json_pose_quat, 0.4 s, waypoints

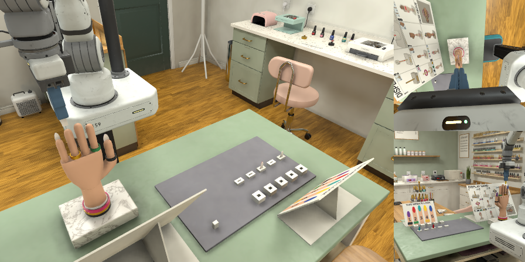R 440 -160 1193, 0 0 -100, -100 1 0, 0. Base. Camera 975 -214 1478, -66 48 -58, 59 81 0
{"arm": {"position": [0.440, -0.160, 1.193], "rotation": [0.001, 0.703, -0.711, 0.000], "gripper": 0.000}, "base": [0.000, 0.000, 0.000]}

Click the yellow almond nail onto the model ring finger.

{"arm": {"position": [0.442, -0.162, 1.183], "rotation": [0.003, 0.703, -0.711, 0.005]}, "base": [0.000, 0.000, -0.001]}
